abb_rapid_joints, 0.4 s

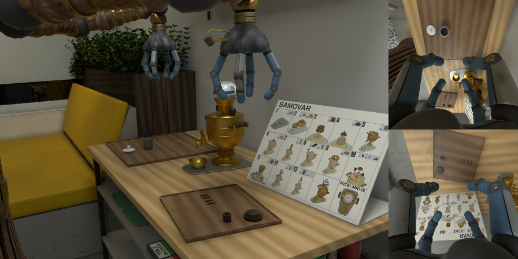R joints 66 88 -83 115 91 -97 5, 605 -345 327, 0 0 -100, 71 70 0, 100, tips 0 -60 179, 60 0 179, 0 60 179, -60 0 179. L joints 59 89 -82 114 93 -98 -80, 620 289 344, 0 0 -100, 71 70 0, 70, tips 0 45 179, 44 0 179, 0 -44 179, -45 0 179. Torso joints 393. Base. Camera 38 -1150 451, 44 87 -22, 89 -46 -4
T_ROB_R: MoveAbsJ [65.6,88.0,-83.0,115.5,90.9,-97.0,5.0], vmax, fine, tool0;
T_ROB_R: g_MoveTo 99.9;
T_ROB_R: Set_thumb [0.0,-59.7,178.6];
T_ROB_R: Set_index [59.5,-0.3,179.2];
T_ROB_R: Set_middle [-0.5,59.8,178.9];
T_ROB_R: Set_ring [-59.7,-0.1,178.9];
T_ROB_L: MoveAbsJ [58.6,89.4,-81.8,113.7,92.7,-97.8,-80.3], vmax, fine, tool0;
T_ROB_L: g_MoveTo 70.1;
T_ROB_L: Set_thumb [0.0,45.2,178.6];
T_ROB_L: Set_index [44.5,0.0,178.6];
T_ROB_L: Set_middle [-0.3,-44.5,178.8];
T_ROB_L: Set_ring [-45.0,0.0,178.6];
Set_torso [392.7];
Set_base [0.0,0.0,0.0];

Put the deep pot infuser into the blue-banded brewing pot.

T_ROB_R: MoveAbsJ [65.5,88.2,-82.7,115.4,91.2,-97.2,5.0], vmax, fine, tool0;
T_ROB_R: g_MoveTo 100.4;
T_ROB_R: Set_thumb [0.0,-60.2,178.6];
T_ROB_R: Set_index [59.6,-0.3,179.2];
T_ROB_R: Set_middle [-0.5,59.9,178.8];
T_ROB_R: Set_ring [-59.8,-0.1,178.8];
T_ROB_L: MoveAbsJ [69.1,86.1,-84.9,118.5,89.0,-96.5,-86.4], vmax, fine, tool0;
T_ROB_L: g_MoveTo 71.4;
T_ROB_L: Set_thumb [0.0,45.6,178.5];
T_ROB_L: Set_index [45.3,0.0,178.8];
T_ROB_L: Set_middle [-0.3,-45.6,179.0];
T_ROB_L: Set_ring [-46.1,0.0,178.8];
Set_torso [388.8];
